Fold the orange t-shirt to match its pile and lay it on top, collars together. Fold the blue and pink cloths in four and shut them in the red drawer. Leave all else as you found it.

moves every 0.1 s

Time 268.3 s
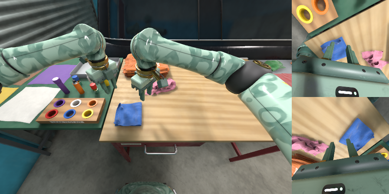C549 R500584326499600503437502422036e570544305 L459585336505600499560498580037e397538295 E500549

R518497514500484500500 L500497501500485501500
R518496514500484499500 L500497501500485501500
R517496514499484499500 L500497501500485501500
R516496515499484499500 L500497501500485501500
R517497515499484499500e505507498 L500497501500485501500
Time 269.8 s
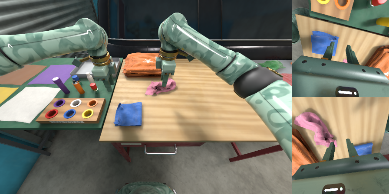C549 R521580344500600500499500400036e578547303 L459583338500600500501500600037e399530296 E500549

hold
B501497500
R500499499500499500500 B504489500
B508477500
B512465500
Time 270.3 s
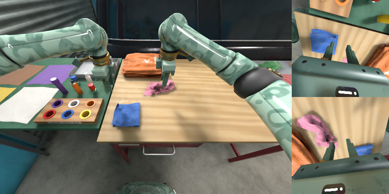C549 R522580344500600500500500400036e579547303 L459583338501600500501500600037e400530296 E500549

B515456500
L502499500 B517451501
B518450501
B517451500
B515456500
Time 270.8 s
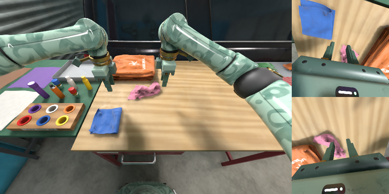C549 R521580344500600500500500400036e578547303 L459583338500600500501500600037e399530295 E500549

B513464500
B509475500
B504487500
hold
hold
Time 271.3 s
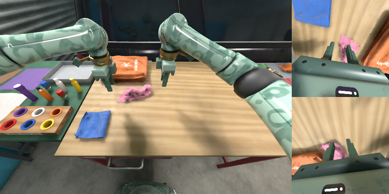C549 R521580344499600500500500400036e577547303 L459582338500600500501500600037e399530296 E500549

hold
hold
hold
hold
L503515502501500500500
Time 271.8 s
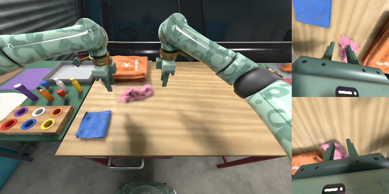C549 R521580344500600500500500400036e578547303 L459583338500600500501500600037e399530296 E500549

L506531506503500500500
L506537507504500500500
L505534506504500500500
L505530504
L504527503
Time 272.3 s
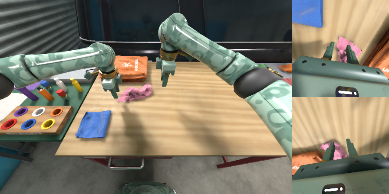C549 R521580344500600500500500400036e578547303 L462599341500600505501495600037e401540298 E500549

L503524502
L502522502
L500519501
L500517500
L500513499
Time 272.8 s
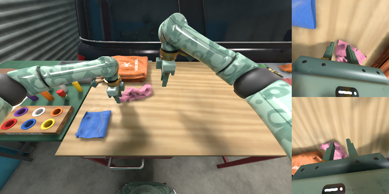C549 R521580344500600500500500400036e578547303 L463611342500600505501495600037e403547298 E500549

L500509499
L500505499
L500504499
hold
hold
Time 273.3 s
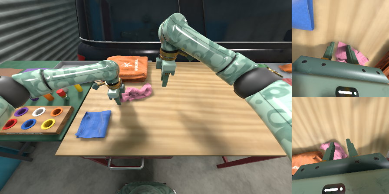C549 R521580344500600500500500400036e578547303 L463614342500600505501495600037e403549298 E500549

hold
L500502501500500500495
L500502502500500500490
L500502503
L500502503500500500495
L500501503
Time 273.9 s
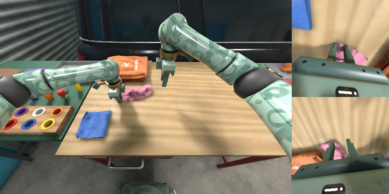C549 R521580344500600500500500400036e578547303 L463614343500600505501495600021e404549298 E500549

L500502502500500501495
L500502502
L499502502500500500495
L499502503
L499502503499499500494
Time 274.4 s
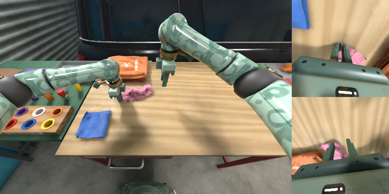C549 R521580344500600500500500400036e578547303 L463614345500600506501494600011e404549298 E500549

L500502503499499501494
L500502504
L499502503500500500500
L499502501
hold
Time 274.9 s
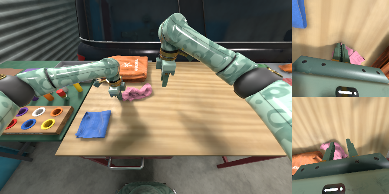C549 R521580344500600500500500400036e578547303 L463614346500600505501495600003e405549299 E500549

L500501499
L500494499
L501485499
L503475499
L505473498
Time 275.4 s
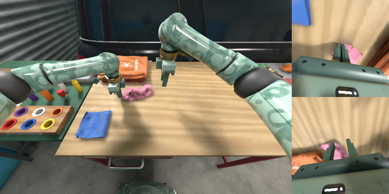C549 R521580344500600500500500400036e578547303 L464607346500600505501495600003e405546299 E500549

L504482498
hold
hold
hold
R506499496 L503489497
R512498493 L507480495501500500500
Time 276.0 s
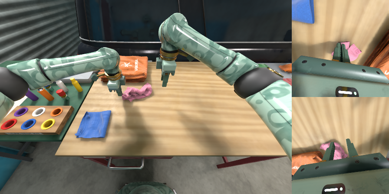C549 R522580343500600500500500400036e579547303 L465603345500600505501495600003e406543299 E500549

R516497492 L509475494
R515498492 L509476495
R514498493 L508476495
R515498492 L508476495500500500500
R515497492500501500500 L509475494501500500500
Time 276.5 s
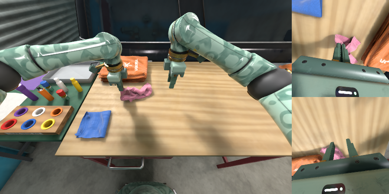C549 R530579339500600500500500400036e587546300 L469590343500600506501494600003e407535300 E500549

R515498492 L510476494
R514498492 L511476494501500500500
R514498492 L512476494501500500500
R514498492 L513475494502500500500
R515498492 L514476494
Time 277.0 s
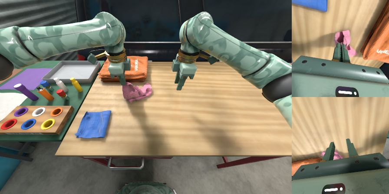C549 R537578336499600500499500400036e595546297 L475577340500600509501491600003e411526300 E500549

R515498492 L515476493501500500500
R514498492 L515476493501500500500
R514498492e514494492 L514475493502500500500
R514498491 L514476494
R514498491 L515476493502500500500
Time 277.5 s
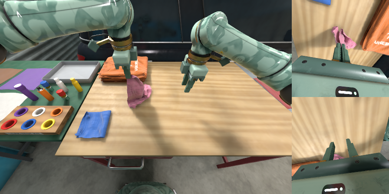C549 R545578332500600500499500400036e603544292 L482565337500599511500489599003e417517300 E500549

R514499492 L515476493
R513499492 L515475493502501500500
R512498492 L515476492502501500500
R512498492 L516476491503500500500
R512498493 L517476491503500500500
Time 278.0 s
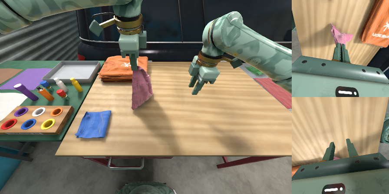C549 R552577328500600500499500400036e609543288 L490552333500599515501485599003e423508299 E500549

R512499492 L517475491503500499500
R511499492 L517476491
R511498492 L516476491502500500500
R512498492 L516476491503500500500
R512498492 L517475491503500500500
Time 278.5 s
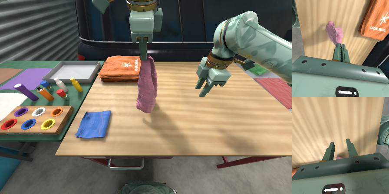C549 R558577324500600500499500400036e615543283 L499540328500598520501480598003e431499295 E500549

R512499493 L517476491503500500500
R512499493 L516476491
R512499493 L515477491502500500500
R511499493 L516476491502500500500
R511499493 L516476492502500500500
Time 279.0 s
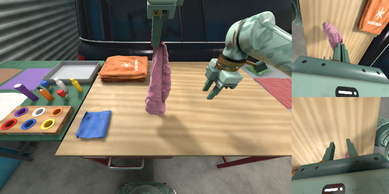C549 R564576320500600500499500400036e620542278 L508528324500597523501477597003e440491290 E500549

R512499493 L516477492502500500500
R511499494 L515479492502500499500
R507500496 L509486494
hold
hold
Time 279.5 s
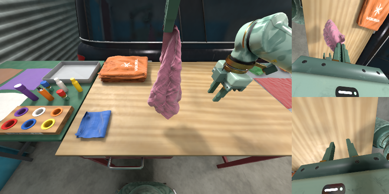C549 R569576318500600500499500400036e622542274 L513519321500597526501474597003e447487286 E500549

R499499500
hold
hold
hold
hold
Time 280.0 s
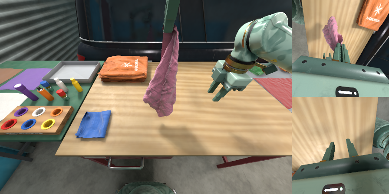C549 R568576318500600500499500400036e622542274 L513519321500597526501474597003e446487286 E500549

hold
hold
hold
hold
hold
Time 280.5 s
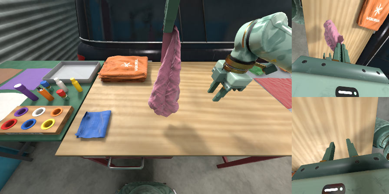C549 R568576318500600500499500400036e622542274 L513519321500597526501474597003e446487286 E500549

hold
hold
hold
hold
hold
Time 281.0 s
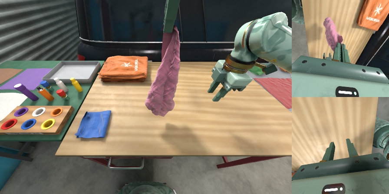C549 R568576318500600500499500400036e622542274 L513519321500597526501474597003e446487286 E500549

hold
hold
hold
hold
hold
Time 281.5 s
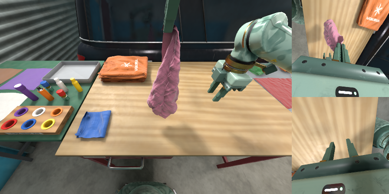C549 R568576318500600500499500400036e622542274 L513519321500597526501474597003e446487286 E500549

hold
hold
hold
hold
hold
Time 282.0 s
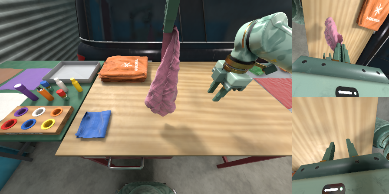C549 R568576318500600500499500400036e622542274 L513519321500597526501474597003e446487286 E500549

hold
hold
hold
hold
hold
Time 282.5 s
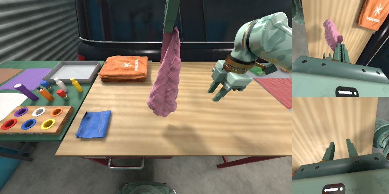C549 R568576318500600500499500400036e622542274 L513519321500597526501474597003e446487286 E500549

hold
hold
hold
hold
hold
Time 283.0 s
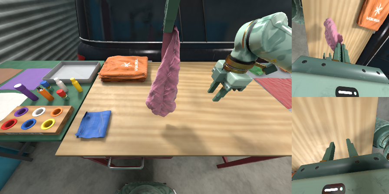C549 R568576318500600500499500400036e622542274 L513519321500597526501474597003e446487286 E500549

hold
hold
hold
hold
hold
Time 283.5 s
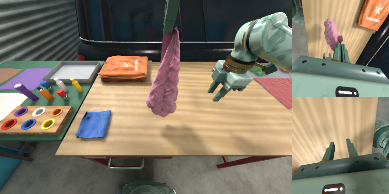C549 R568576318500600500499500400036e622542274 L513519321500597526501474597003e446487286 E500549

hold
hold
hold
hold
hold
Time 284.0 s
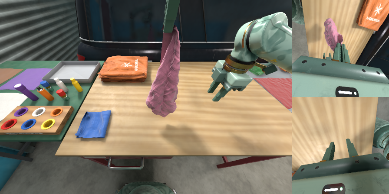C549 R568576318500600500499500400036e622542274 L513519321500597526501474597003e446487286 E500549

hold
hold
hold
hold
hold
hold
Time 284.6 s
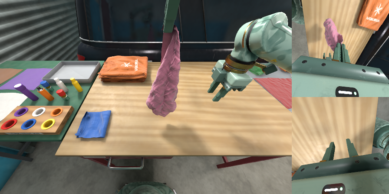C549 R568576318500600500499500400036e622542274 L513519321500597526501474597003e446487286 E500549

hold
hold
hold
L499500511502500501500
L499501523504500501500
L498501528504500500500
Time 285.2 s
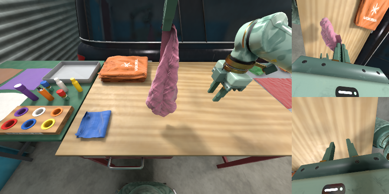C549 R568576318500600500499500400036e622542274 L513520327500596529501471596003e448488287 E500549

L498501528504500500500
L498501527505500500500
L498501527505500500500
L498502527505500500500
L499503527505500500500
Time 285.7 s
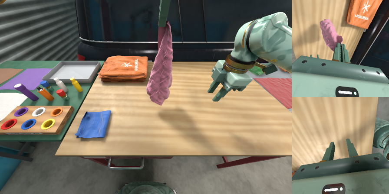C549 R568576318500600500499500400036e622542274 L512521342500593536501464593003e451493291 E500549

L500504525505500500500
L499505523505500500500
L499507522505500499500
L500508521504500499500
L500509519504500500500
